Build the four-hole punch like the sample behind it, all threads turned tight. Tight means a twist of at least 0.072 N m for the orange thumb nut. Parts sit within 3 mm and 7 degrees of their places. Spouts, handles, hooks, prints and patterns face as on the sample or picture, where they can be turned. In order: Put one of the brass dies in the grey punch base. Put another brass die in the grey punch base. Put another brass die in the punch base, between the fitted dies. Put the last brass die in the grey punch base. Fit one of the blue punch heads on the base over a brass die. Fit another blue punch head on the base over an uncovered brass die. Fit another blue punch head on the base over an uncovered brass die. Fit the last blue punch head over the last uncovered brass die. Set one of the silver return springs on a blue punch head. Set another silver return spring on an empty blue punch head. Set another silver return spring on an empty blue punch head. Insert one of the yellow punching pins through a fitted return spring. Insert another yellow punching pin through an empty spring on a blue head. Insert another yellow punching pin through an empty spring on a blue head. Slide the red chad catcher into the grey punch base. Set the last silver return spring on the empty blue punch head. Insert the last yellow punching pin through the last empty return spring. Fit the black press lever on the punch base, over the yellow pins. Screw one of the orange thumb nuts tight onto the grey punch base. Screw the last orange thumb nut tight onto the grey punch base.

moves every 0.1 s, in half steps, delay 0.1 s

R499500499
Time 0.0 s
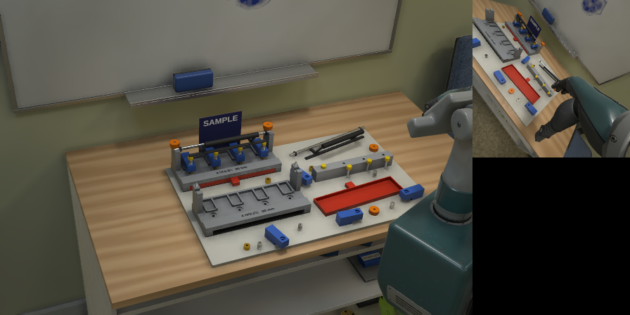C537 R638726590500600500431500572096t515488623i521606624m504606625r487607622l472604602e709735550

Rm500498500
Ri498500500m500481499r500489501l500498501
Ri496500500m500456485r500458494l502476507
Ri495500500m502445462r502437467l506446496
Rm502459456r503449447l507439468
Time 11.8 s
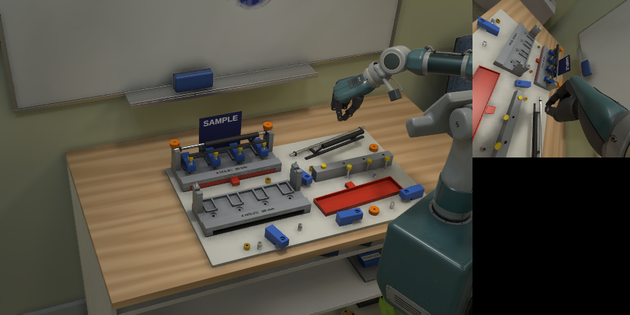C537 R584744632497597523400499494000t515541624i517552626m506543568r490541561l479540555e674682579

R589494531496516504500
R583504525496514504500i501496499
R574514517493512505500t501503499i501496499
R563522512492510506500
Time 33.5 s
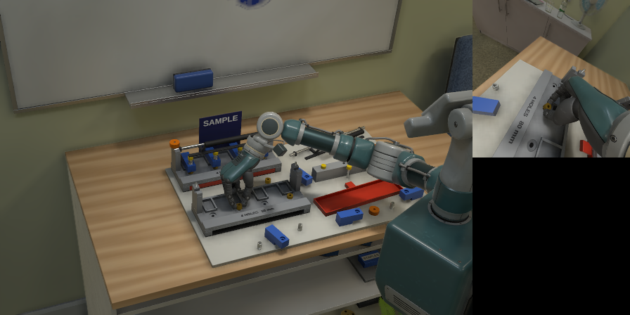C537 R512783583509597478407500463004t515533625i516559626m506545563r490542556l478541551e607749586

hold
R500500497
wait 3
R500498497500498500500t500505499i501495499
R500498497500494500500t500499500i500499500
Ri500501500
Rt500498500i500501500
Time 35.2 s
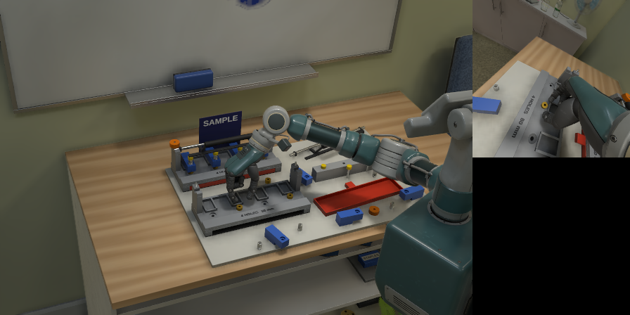C537 R514779584507598480405500467013t515527624i515566625m507543569r490540561l478540555e613748588

R574498561516544501500m500500502r500500502e600492516
R562500571516546501500m500500502r500500502e582488511
R540502581516546501500m500500502l500500501e554488506
R522504588515544498500r500500501
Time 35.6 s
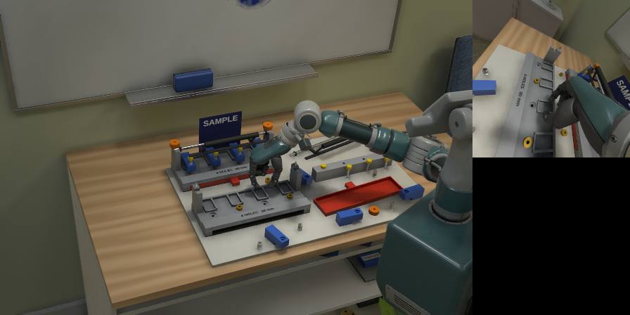C537 R530778598500599489400500500012t515528624i515566625m507544572r490541565l478539559e633747591

R509514582514538497500
R504524566511532497500
R503530538507520498500
R501526514
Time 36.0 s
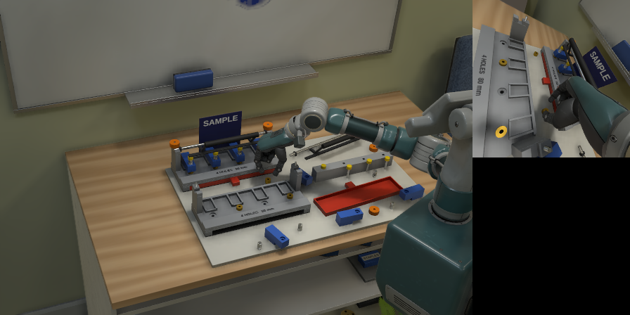C537 R533780614500600498403500526012t515528624i515566625m507544573r490541566l478539559e636746592

R500516500
R500508497
hold
hold
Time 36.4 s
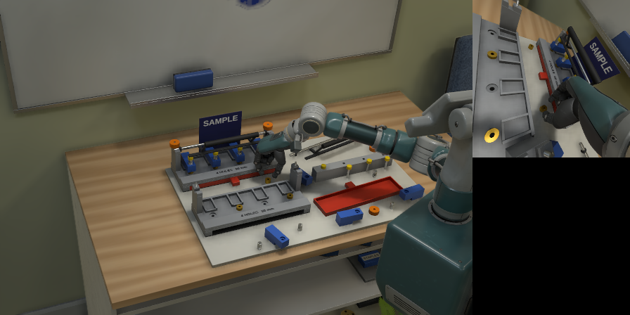C537 R533785618500600500405500531012t515528624i515566625m507544574r490541566l478539559e636747591

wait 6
R500496497
hold
R500498497
hold
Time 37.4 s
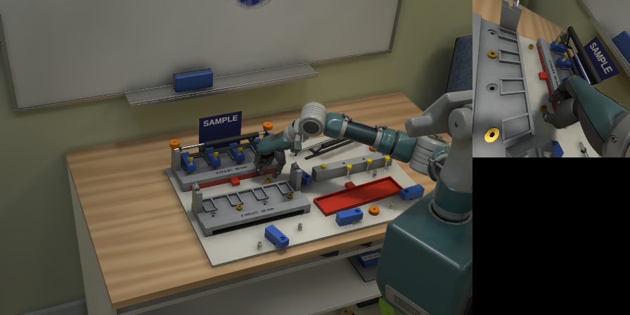C537 R533785618500600500405500531012t515528624i515566625m507544574r490541566l478539559e636747591

R500502497
R500508497
R501516496
R501520496
R500518497
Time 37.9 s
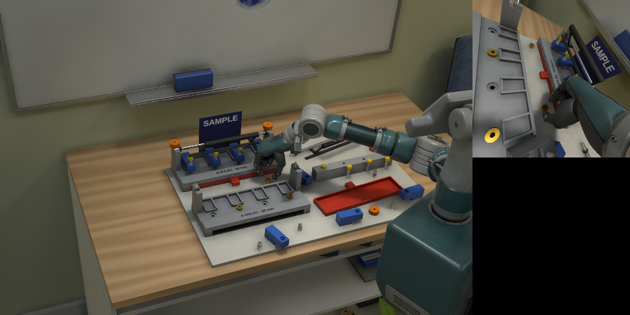C537 R533787618500600500405500531012t515528624i515566625m507544574r490541566l478539559e636748591

R500510497
hold
hold
hold
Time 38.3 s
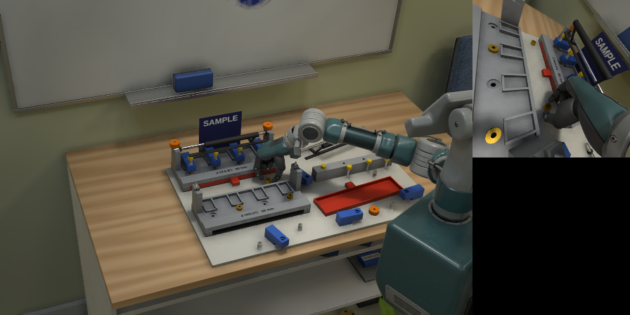C537 R533789618500600500405500531012t515528624i515566625m507544574r490541566l478539559e636749591

hold
Rt500505500i500496500
hold
Ri500496500
Rt500504500i501496500
Rt500504500i501495500
